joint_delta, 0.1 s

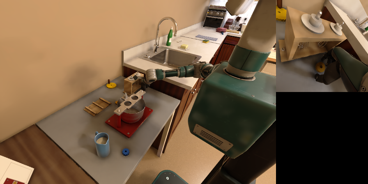R joints 54 52 -74 100 29 -80 93, 571 -260 17, 1 1 -100, 77 -64 0, 32, tips 15 15 124, 15 79 125, 6 44 74, -10 40 66, -21 40 59. Torso joints 677. Base. Camera 49 450 627, 51 -63 -58, -75 -66 7

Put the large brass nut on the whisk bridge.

R500500500500500500500493t500505500i500495500m500500500r500499499l500500500
